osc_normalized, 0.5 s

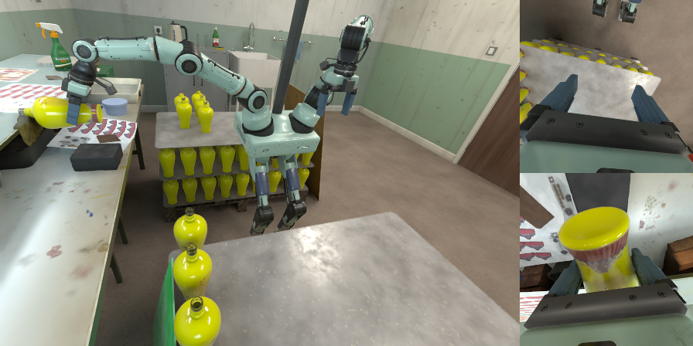R -18 -833 191, -1 -37 -93, 100 -3 0, 83. L 297 -15 296, 0 0 -100, 0 100 0, 94. Camera 955 -576 544, -76 36 -54, 37 92 11

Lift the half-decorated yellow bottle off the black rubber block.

[0.003, -0.020, -0.226, -0.438, 0.010, 0.013, -0.60, 0.000, 0.000, 0.000, 0.000, 0.000, 0.000, -1.00]
